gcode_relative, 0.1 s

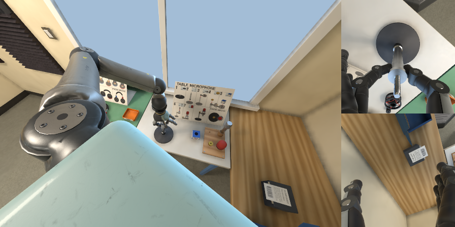R 408 -534 473, 0 0 -100, 0 100 0, 126, tips 0 -75 145, 23 74 147, 0 74 147, -23 74 147. L 369 320 151, 0 -1 -100, -81 58 0, 15, tips 0 16 143, 23 -88 140, 0 -16 145, -23 -89 140. Base. Head 38 55. Camera 112 45 813, 45 36 -82, 62 -78 0

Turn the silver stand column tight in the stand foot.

T2 G91 G1 X0.0 Y-0.4 Z-0.5 A-0.1 B-0.1 C-11.5 S0.0
T2 M100 (index) 0.0 2.1 1.2
T2 M100 (ring) 0.0 1.8 1.0
